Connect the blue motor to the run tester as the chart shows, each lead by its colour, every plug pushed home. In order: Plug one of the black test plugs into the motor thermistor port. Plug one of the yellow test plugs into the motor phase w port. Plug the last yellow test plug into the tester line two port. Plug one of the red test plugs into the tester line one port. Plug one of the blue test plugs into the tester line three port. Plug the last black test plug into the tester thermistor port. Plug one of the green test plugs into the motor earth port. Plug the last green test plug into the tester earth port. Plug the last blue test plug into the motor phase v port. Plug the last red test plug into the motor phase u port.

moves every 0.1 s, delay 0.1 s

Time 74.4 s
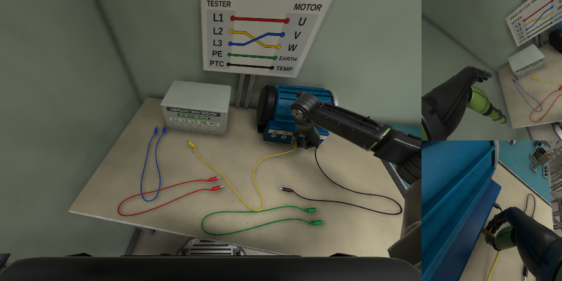C552 R592636348484598509596518481008t516535624i523558625m506558625r490543556l478542551e613573284 L430494306500600500500500400096t515512623i521394624m504394625r487393622l472396602e398491230 E500552

R500499504500501500500t501525490
R500498505i498487495m500489495
R500498505501501500500
Rt503524490
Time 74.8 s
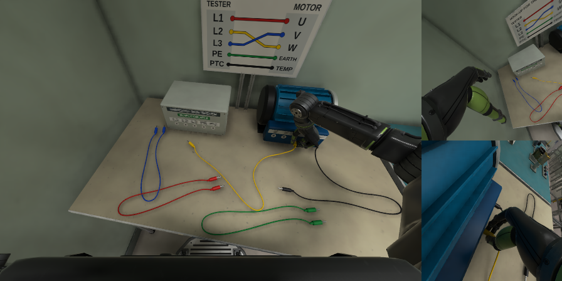C552 R593636350484598509596518479008t514536624i523558625m506559625r490543556l478542551e612573286 L430494306500600500500500400096t515512623i521394624m504394625r487393622l472396602e398491231 E500552

hold
hold
hold
R499498502t503527488i498486495m499487494
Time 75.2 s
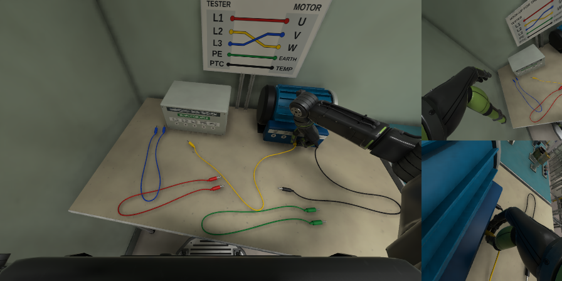C552 R593637350484598509596518479008t515536624i523558625m507558625r490543556l478542551e612573286 L430494307500600500500500400096t515512623i521394624m504394625r487393622l472396602e398491231 E500552

R500498503501501500500t504530487i498484494m498486493
R500498505502501500500t504530486
R499498507503501500500m499485493
R499498509503501500500
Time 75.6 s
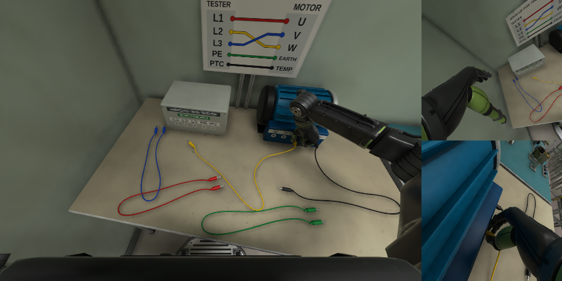C552 R593636351484598511596518478007t514536624i525558625m505559625r490543556l478542551e612573286 L430494306500600500500500400096t515512623i521394624m504394625r487393622l472396602e398491231 E500552

R499498512503501500500t506530486
R499498513
R499498510
R498498505503498500500
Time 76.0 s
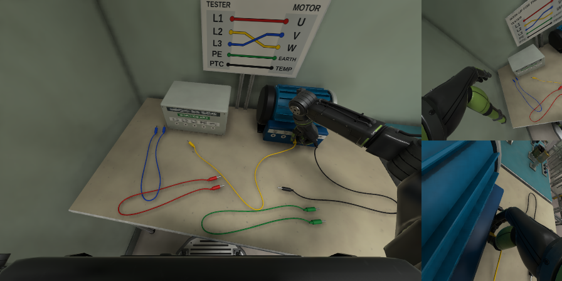C552 R594636354485598512596518476007t512536624i525557625m508559626r490543556l478542551e611573288 L430494306500600500500500400096t515512623i521394624m504394625r487393622l472396602e398491232 E500552

R498498501
R498498499502497500500
R498498498501497500500
hold
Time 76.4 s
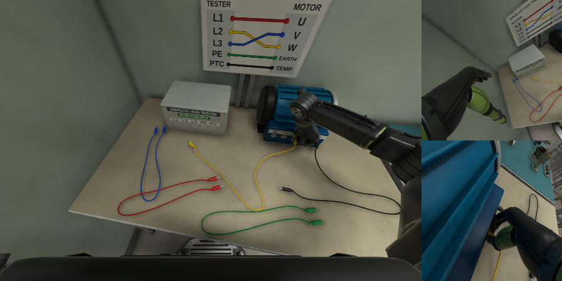C552 R593636352485598514596518479007t513536624i526557626m508559626r490543556l478542551e612573285 L430494306500600500500500400096t515512623i521394624m504394625r487393622l472396602e397491231 E500552

Rt504530486i495485493m497485492
R498498499500499501500
hold
hold
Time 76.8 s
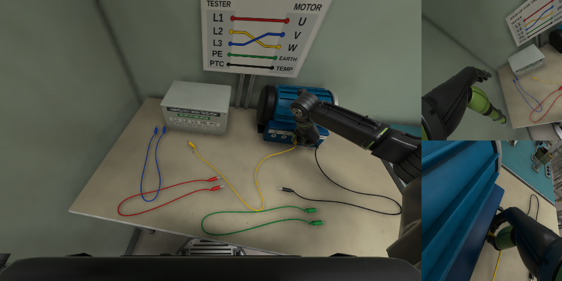C552 R593636352484598513596518480007t513537624i524558625m508559626r490543556l478542551e612573285 L430494306500600499500499400096t515512623i521394624m504394625r487393622l472396602e398491230 E500552

hold
Lr500502500
Li501500500m501500500r500520501l501508504
Li502500500r501552487l503537506
Lm502500500r502563458l507561486
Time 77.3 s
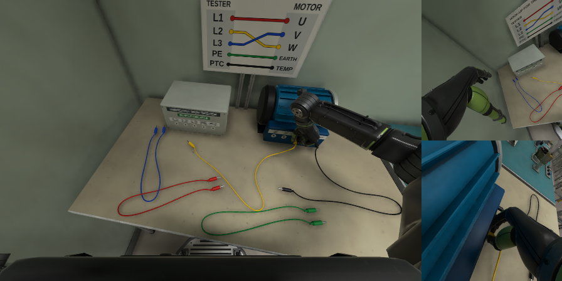C552 R593636352484598514596518481007t513537624i524558625m508559626r490543556l478542551e613573284 L430494306500600499500499400096t515512623i522395624m504394625r487405623l472400605e397491230 E500552

Li502500500r502544447l507556457
Rt504529486 Lr502516459l505528452
Lr501502485l501504471
Lr500500498l500499493
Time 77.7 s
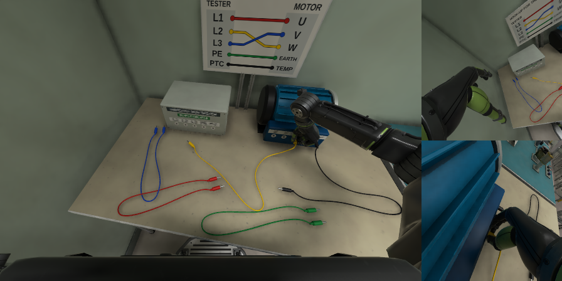C552 R593636352484598514596518481007t513537624i524558625m508559626r490543556l478542551e613573284 L430494306500600500500500400096t515512623i524395624m506394625r490460570l479462565e397491230 E500552

R499498499 Lr500500498l500500498
Lr500500498l500500498
Rt503529487 Lr500500498l500500498
Lr500500498
R499499499
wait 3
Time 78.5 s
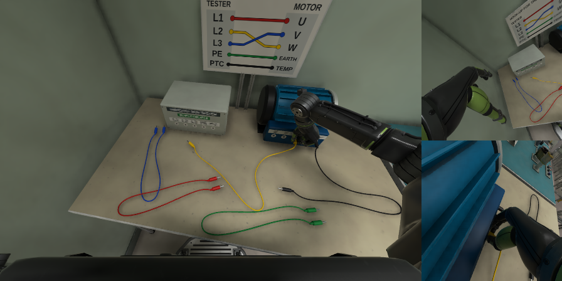C552 R594636352484598513596518481007t512536624i524558625m507559626r490543556l478542551e612573285 L430494306500600500500500400096t515512623i524395624m506394625r490460566l479461560e398491230 E500552

Rt502527488i498486495m498486493
Rt501514495i499493498m499493497
Rt500499500i499500500m500501500
Rt500498500i499502500m500502500
Rt500496500i500504500m500504500
Rt501494500i500506499m500505499r500498502l500499502
Rt502494500i500506499m499505499r500499504l500499503
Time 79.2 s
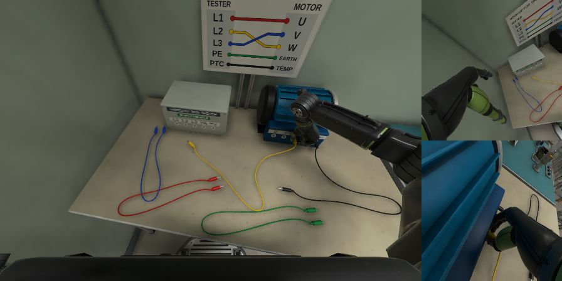C552 R593636352484598513596518481016t512532624i524562626m507563626r490543556l478542551e613573285 L430494306500600500500500400096t515512623i524395624m506394625r490460566l479461560e398491230 E500552

Rt502496501i500503500m499502500r500497505l501498506
Rt502499500r500499506l500499504
R501497499i500499500l500500502
R501495498i500499500m500499500r500501504l500500502
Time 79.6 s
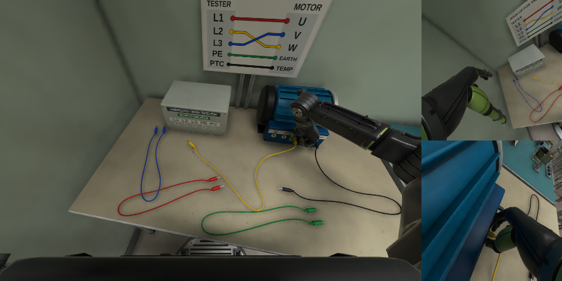C552 R593636352484598513596518481022t514529624i524566625m507566626r490540562l478540556e613573285 L430494306500600500500500400096t515512623i524395624m506394625r490460566l479461560e398491230 E500552

R500486495r500500502
R500474492r500500502
R505472489500496498500l501500502
R511479487499491496500r500500501
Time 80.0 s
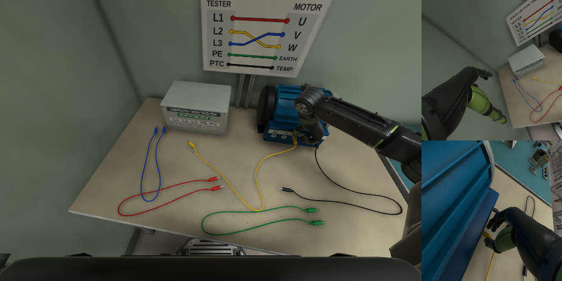C552 R594629350484598513597518482021t515529624i524565625m507565625r490540565l478540558e614571283 L430494306500600499500499400096t515512623i524395624m506394625r490460566l479461560e398491230 E500552

R514485487499487495500
R514487488499486495500l500499501
R514488488499486495500
R515487488499486495500
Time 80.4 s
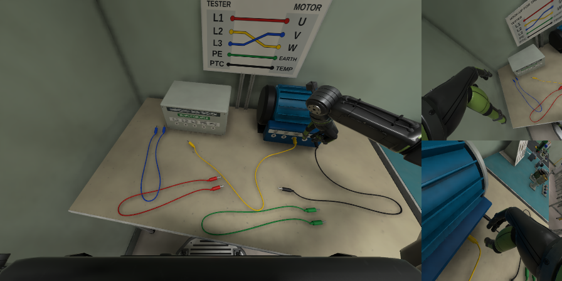C552 R600623345489599509599511500021t515529624i524565625m507565625r490540566l479539559e620567277 L430494306500600500500500400096t515512623i524395624m506394625r490460566l479461560e398491230 E500552

R515487487499485494500
R514487487499485494500
R512489488500488495500
R509490490500491497500
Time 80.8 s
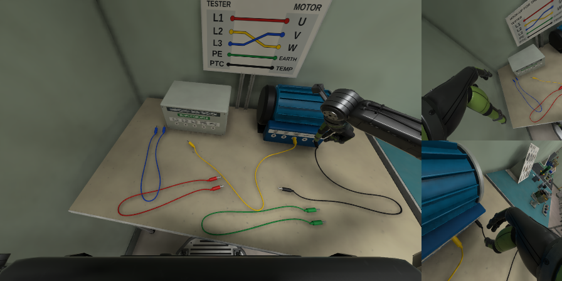C552 R607618340496600506598503522021t515529624i524565625m507565625r490540566l478539560e625564268 L430494306500600500500500400096t515512623i524395624m506394625r490460566l479461560e398491231 E500552

R506493494500494498500
R503496497500496498500
R501498498
hold
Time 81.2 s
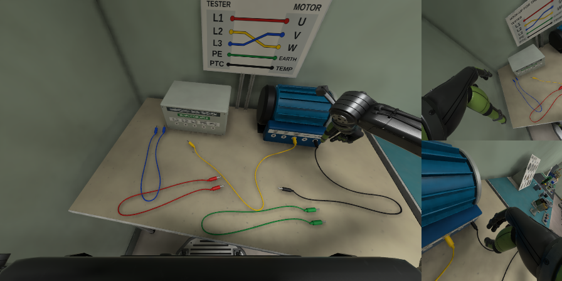C552 R609616338498600505595500530021t515529624i524565625m507565625r490540566l478539560e628562263 L430494307500600500500500400096t515512623i524395624m506394625r490460566l479461560e398491231 E500552

hold
hold
B499496498
B498487493
B497475487
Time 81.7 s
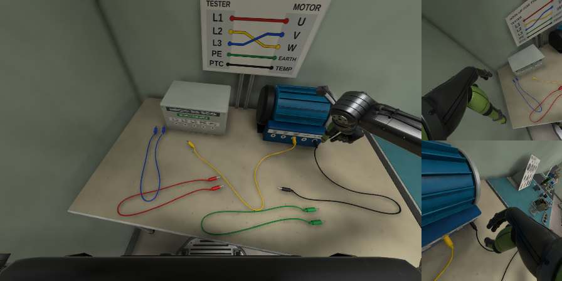C552 R610615338499600505595500530021t515529624i524565625m507565625r490540566l478539560e628562263 L430494307501600499500499400096t515512623i524395624m506394625r490460566l479461560e398491230 E500552

B495464481
B493454475
B492448472
B491446472
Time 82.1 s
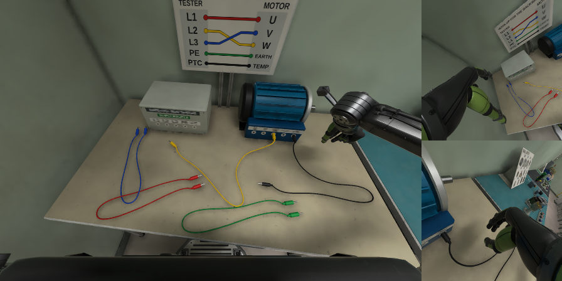C552 R610616337499600505595500530021t515529624i524565625m507565625r490540566l478539560e626562264 L431494306500600499500499400096t515512623i524395624m506394625r490460566l479461560e396491229 E500552

B492448472
B493453474
B494460478
B495470484
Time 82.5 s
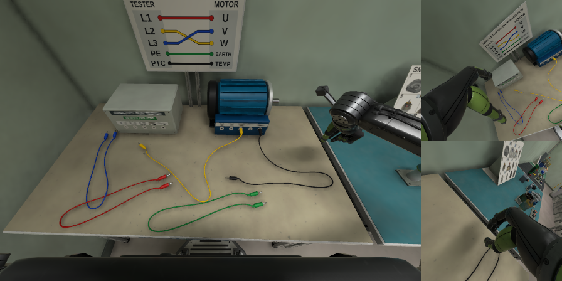C552 R609616338498600506595500530021t515529624i524565625m507565625r490540566l478539560e624562265 L430494306500600500500500400096t515512623i524395624m506394625r490460566l479461560e394491230 E500552

B497482490
hold
hold
hold
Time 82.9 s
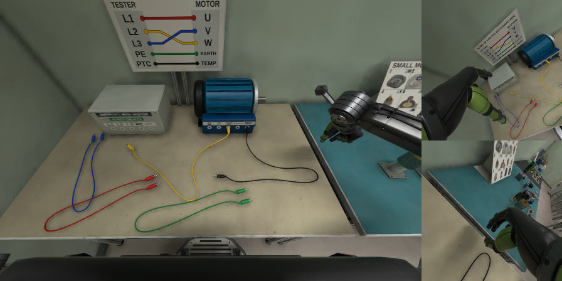C552 R608616338498600506595500530021t515529624i524565625m507565625r490540566l478539560e626562264 L429494306500600500500500400096t515512623i524395624m506394625r490460566l479461560e395492231 E500552

hold
hold
hold
hold
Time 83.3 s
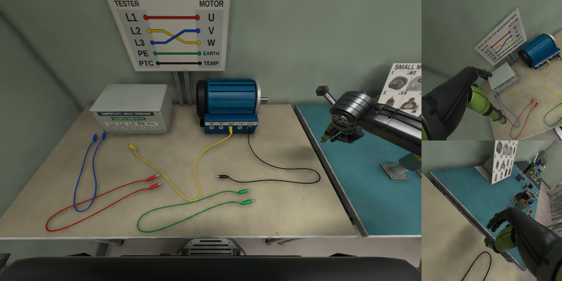C552 R610615338498600505595500530021t515529624i524565625m507565625r490540566l478539560e628562263 L430494307500600500500500400096t515512623i524395624m506394625r490460566l479461560e398491231 E500552

hold
hold
L491513498500499500500t500498501i500503501m500502500e487510502
L486527498500498500500t500488501i500515501m500512500e476520501
